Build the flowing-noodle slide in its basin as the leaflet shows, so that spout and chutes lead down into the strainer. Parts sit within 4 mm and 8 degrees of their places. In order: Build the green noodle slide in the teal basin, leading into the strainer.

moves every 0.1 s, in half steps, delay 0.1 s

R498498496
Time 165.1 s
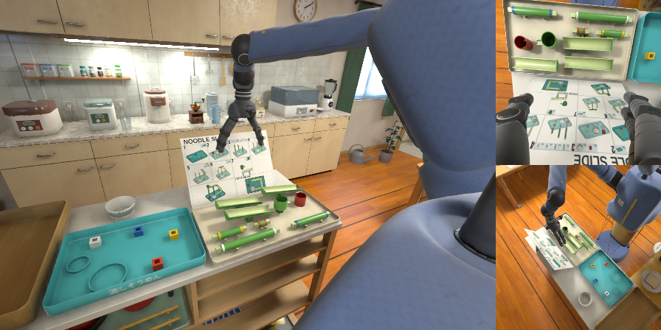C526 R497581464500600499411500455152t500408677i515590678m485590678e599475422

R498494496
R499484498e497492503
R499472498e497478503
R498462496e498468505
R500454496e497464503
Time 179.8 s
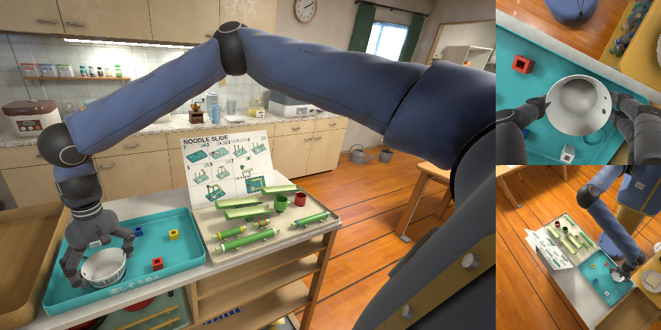C526 R409635359500600500434500425091t500441676i515555678m485555678e492497408

R499516498
R499510498
R501506497
R501502497
hold
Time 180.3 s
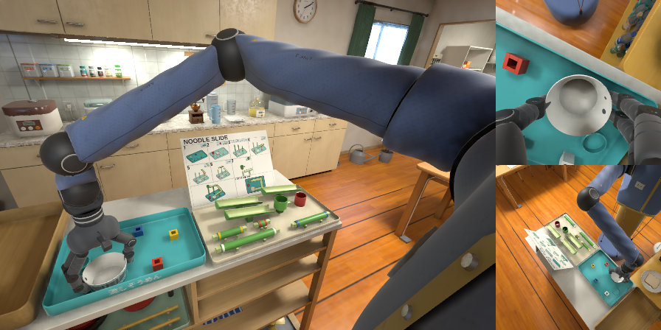C526 R408638359500600499434499425091t500441676i515555678m485555678e491499408

hold
Rt500507500i500493500m500493500
Rt500501500i500500501m500500501
Rt500499500i500502500m500502500
Rt500498500i500503500m500503500
Rt500496500i500503499m500503499
Rt500493500i500507500m500507500
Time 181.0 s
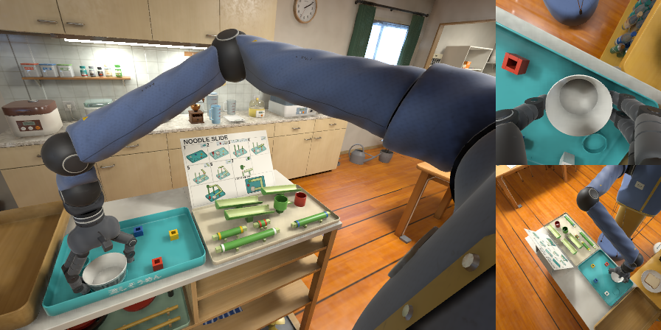C526 R409639359500600499434499425097t500438676i515558678m485558678e491500408

hold
Rt500498500
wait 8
R501496497
hold
R499490498
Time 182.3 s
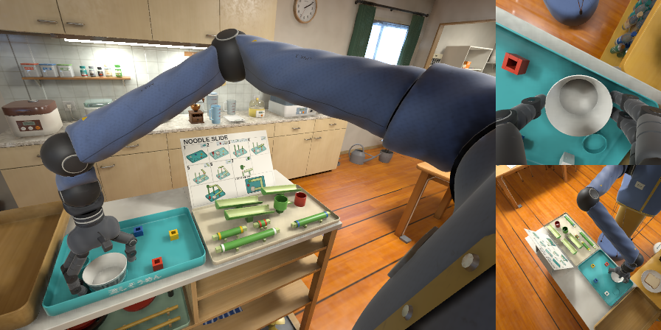C526 R409639359500600500434499425108t500434676i515564678m485564678e491499408

R499478498
R500466496e500478494
R500456496
R499460498
hold
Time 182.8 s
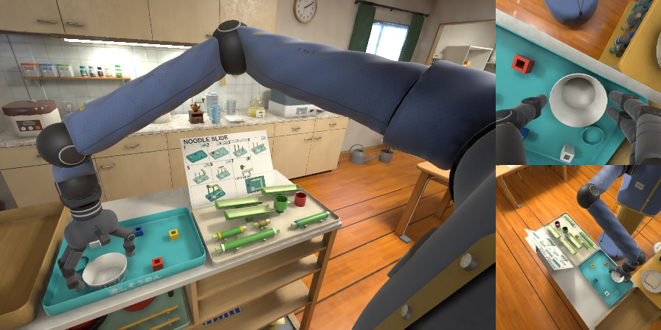C526 R408631358499600500434499425108t500434676i515564678m485564678e493493408

hold
R499498498
hold
hold
R526488511500498500500t500508501i500496500m500496500
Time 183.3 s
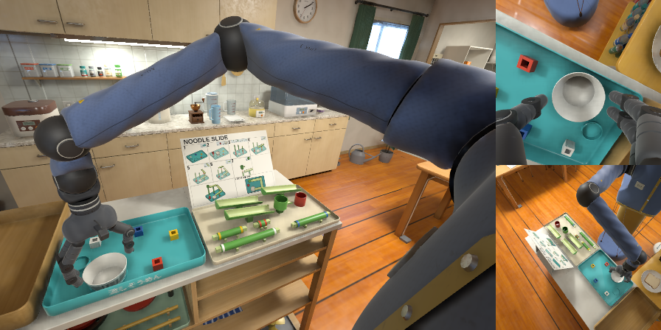C526 R408630359500600500434499425108t500434676i515564678m485564678e493493407

R554478530500496500500t500515501i500488500m500488500
R576476548500494500500t500513500e565476551
R593480557499492498500t500507500i500488500m500488500e578474558
R601482560499492498500i500488500m500488500e588478561
R602486564501494497500t500502500i500488500m500488500e592482559
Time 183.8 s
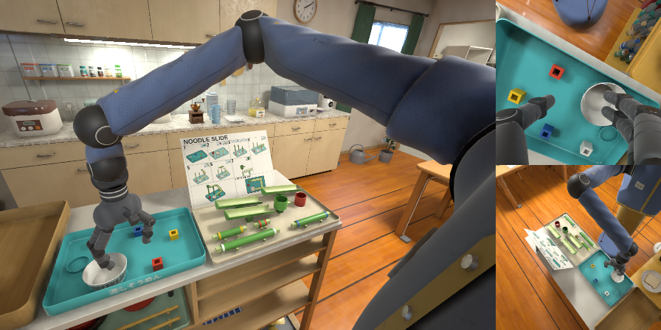C526 R427625370499600499438499421081t500448677i515551678m485551678e513486422

R602488564501494497500t500506500i500495500m500495500e595486556
R602488562499492498500i500499500m500499500e600486552
R602490564499492498500i500497499m500497499e602488548
R603490565502492499500t500503500i500497500m500497500e607490544
R604492563501492497500t500501500i500499500m500499500e608494540
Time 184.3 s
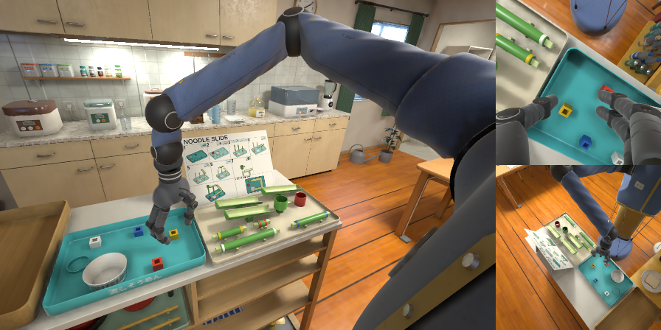C526 R456622389499600500444499417066t500453677i515542678m485542678e542481436

R604492563501494497500t500507499i500496500m500496500e612496536
R602492564501494497500t500503500i500499500m500499500e615498532
R602494564499492498500t500504500i500497500m500497500e619502526
R602494564499492498500t500500501i500501500m500501500e621502521
R604494563501494497500t500501500e624506516
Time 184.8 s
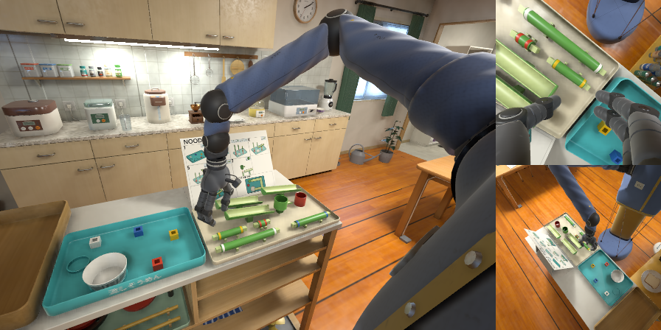C526 R485621408499600499450499413058t500458677i515539678m485539678e576480444

R604494563502494499500t500499500e625508509
R604498563502492499500
R604498563501492497500
R603498565501494497500e621522493
R602498564501494497500e620522487
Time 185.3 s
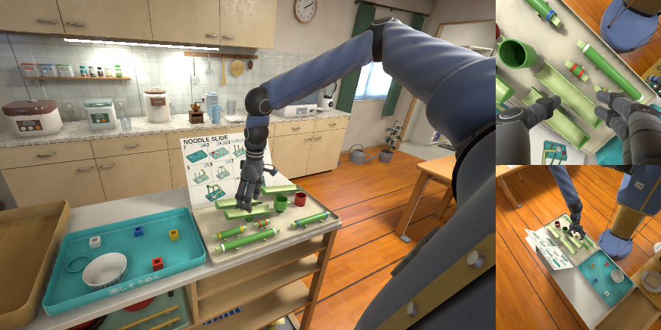C526 R514621426499600499456499410060t500458677i515540678m485540678e613485445

R604498563501492497500e622530482
R604500563501492497500e616540478
R603500565501494497500e617542473
R602504564502494499500e608544468
R599506561504494498500e601554467
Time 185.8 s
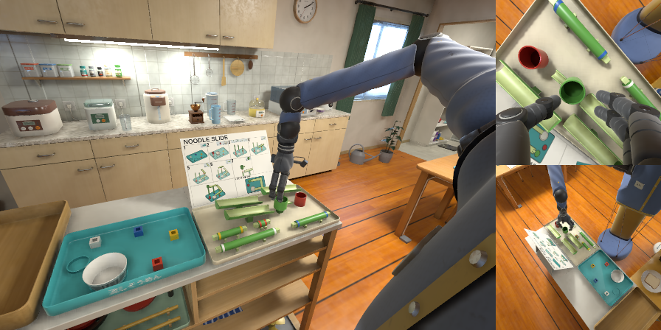C526 R543621444499600499463498407060t500458677i515540678m485540678e647495437

R590510556503494497500e589572469
R579514549501494497500e573580472
R561518537501496497500e554566478
R543520525503498497500e529540486
R522516512e515524494
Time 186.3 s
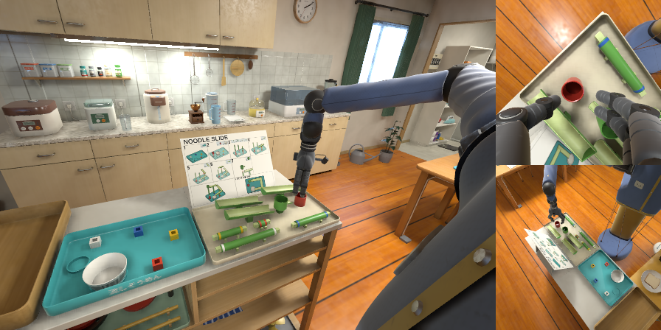C526 R565626458499600499468498405060t500457677i515540678m485540678e665513430

R505508502
R499504498
R499502498
hold
hold
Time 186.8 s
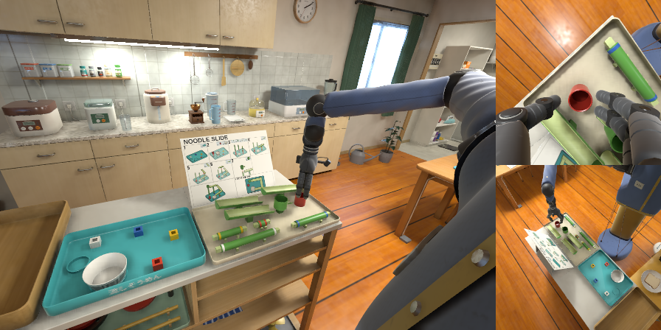C526 R567629459500600500468500405060t500458677i515540678m485540678e666514430

hold
R498496496
hold
R497496497
hold
R497496497
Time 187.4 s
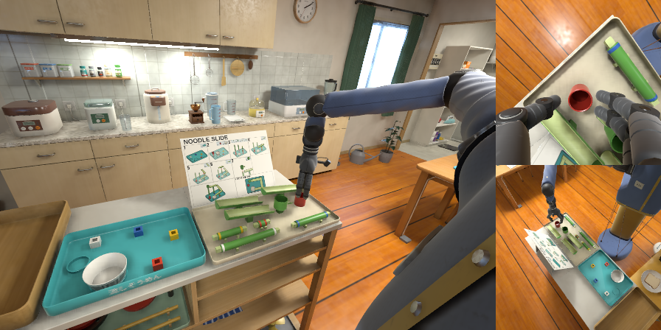C526 R566629459500600500468500405060t500458677i515540678m485540678e665514430

hold
hold
R496506495500486500500
R492516492500476500500
R495528493500482500500
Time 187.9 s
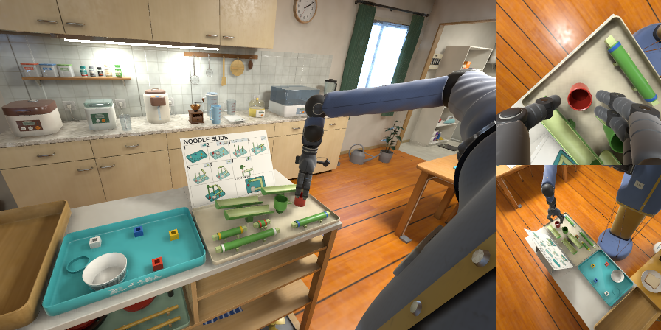C526 R565630459500600500475500403060t500458677i515540678m485540678e664514431

R498534494500492500500e495518504
R498528496e499522503
R501518497e506516500
R501506497
hold
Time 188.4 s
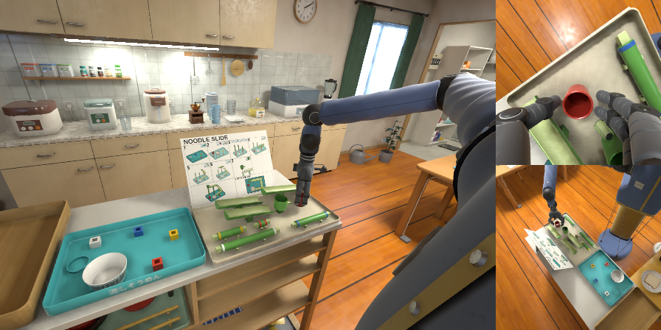C526 R565638458500600499480499402060t500458677i515540678m485540678e663517432

hold
Rt500504500i500496500m500496500
R501498497t500505500i500495500m500495500
Rt500505500
Rt500505500i500495500m500495500
Rt500505500i500495500m500495500
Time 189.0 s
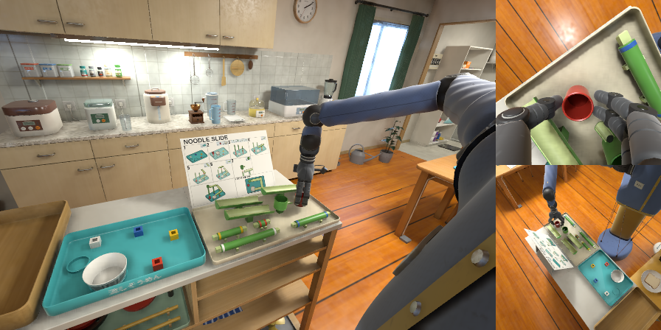C526 R565638458500600499480500402051t500462677i515536678m485536678e663517432

Rt500506500i500495500m500495500
Rt500506500i500495500m500495500
Rt500501500i500499500m500499500
Rt500505498i500497499m500497499
Rt500511497i500493498m500493498
R498492496t500515495i500489497m500489497
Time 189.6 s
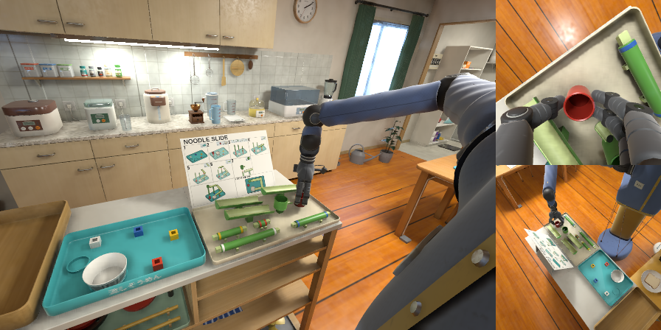C526 R565638458500600499480500402042t500467677i515532678m485531678e663517432

R496474495t500514496
R491454493500498500500i500489497m500489497
R468436481500496500500
R441426468500496500500
R421428461500494500500e444462528
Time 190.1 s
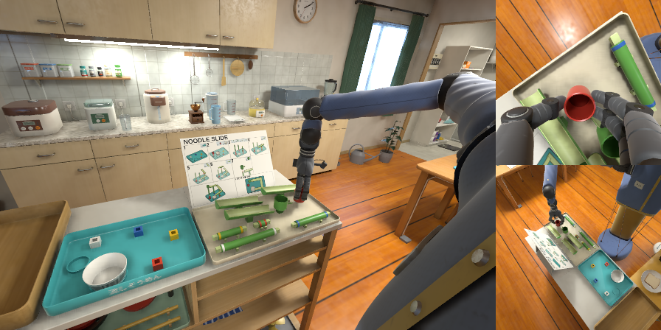C526 R560627456500600500482500402040t500469676i515531678m485531678e660514433

R412438456500492500500e431454531
R404454451500492500500e417462535
R398470447499492498500e405464537
R395482446500492500500e397468534
R393488447498492501500e393472529
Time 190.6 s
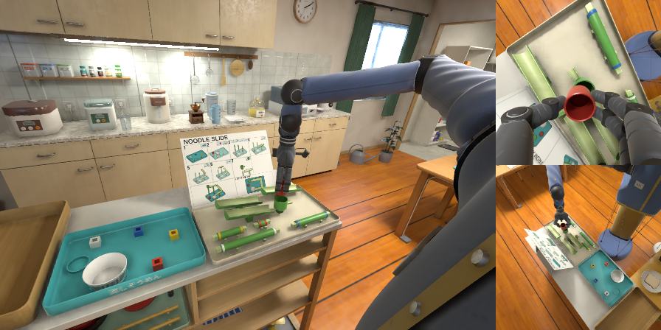C526 R534615443500600500489500401040t500469676i515531678m485531678e634502443

R393494445498490501500e390480526
R392494443499490503500e389482520
R394496442501492502500e390484516
R393496445501492502500e385488511
R393498445499490503500e385492505
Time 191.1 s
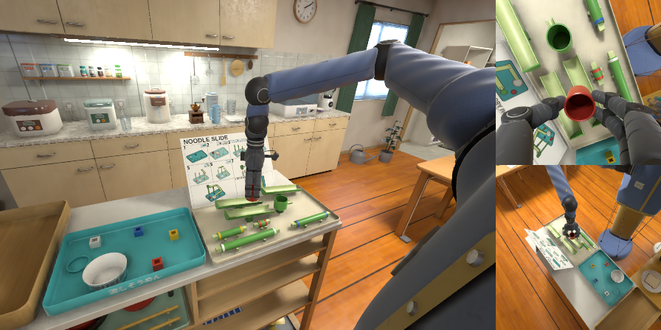C526 R504614429501600500498500400040t500469676i515531678m485531678e600495449

R393500445498490501500e385494500
R393500445501492502500e386500496
R394500444501492502500e388500490
R394502444499492503500e392498484
R393502445499492503500
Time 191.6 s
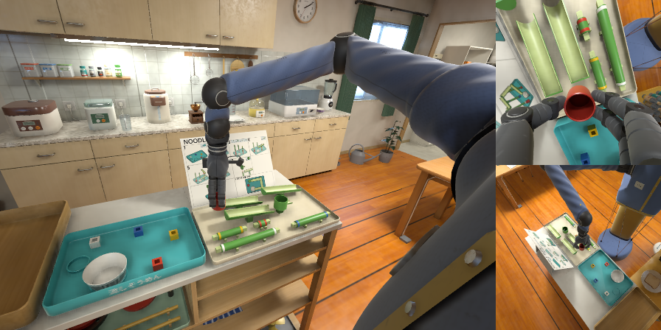C526 R473615414501600500506500400040t500469676i515531678m485531678e566493446

R394502444501490502500
R394502444501490502500
R394504444501492502500e392508465
R392506443501492502500e392508458
R392506443501490502500e394510453
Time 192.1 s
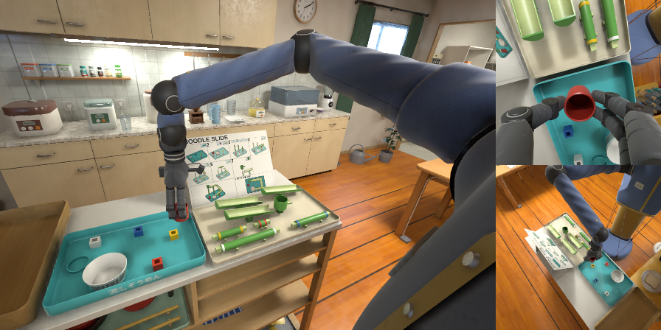C526 R443617399501600500515500401040t500469676i515531678m485531678e534494436

R394506444501490502500e399514451
R395504446501492502500e405516449
R395506446501492502500e401516439
R394508444501490502500e403518434
R395510446501492502500e409520432
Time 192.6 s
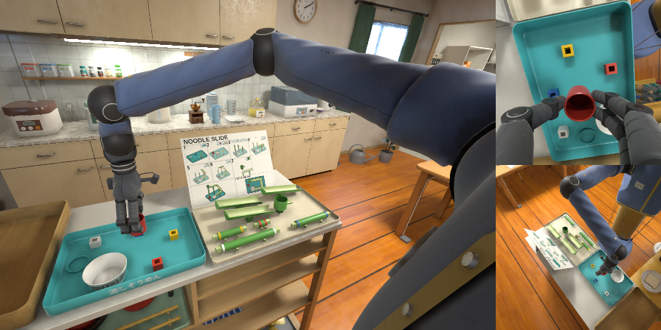C526 R413620384501600499524499403040t500469676i515531678m485531678e505497420

R398514447501492502500e412526428
R403516449501492502500e414526423
R414524455501492502500
R428528463502494504500
R450530473502496504500
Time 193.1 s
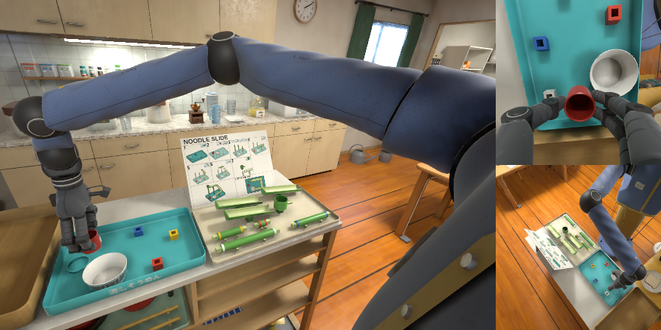C526 R386626371501600499531499405040t500469676i515531678m485531678e483504400

R470528484
R487520495
R498512496
R502506499
R502502499
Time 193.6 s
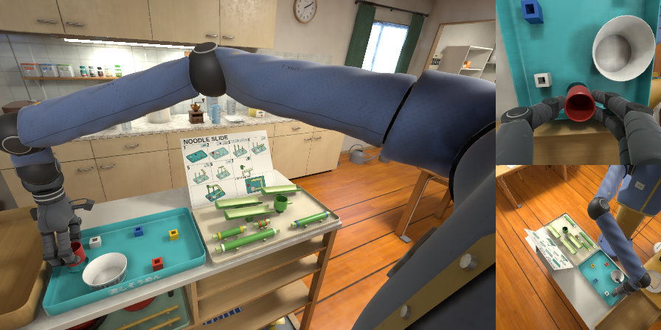C526 R380632368500600499532499405040t500469676i515531678m485531678e480508396

R502500499
hold
hold
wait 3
R503498497
R505498496
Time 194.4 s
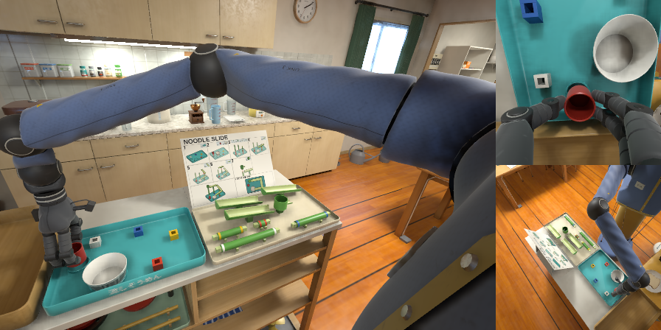C526 R381632368500600499532499405040t500469676i515531678m485531678e480508396

R503498497
hold
hold
R499510498
R498520501
R498522501
